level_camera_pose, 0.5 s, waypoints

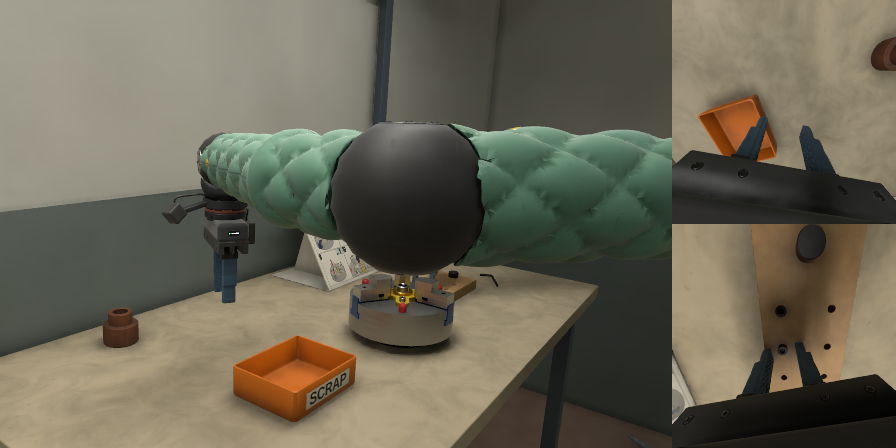R 237 411 1324, 0 100 0, 91 0 -42, 32. L -167 300 861, -1 100 0, -41 0 91, 46. Base. Camera 451, 1 21 98, 100 -5 0
R559603581500600500591500458032 L458575465499600500459500591046 B500500500

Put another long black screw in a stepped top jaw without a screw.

R559602581501600500591499458000 L458575465500600500459500591046
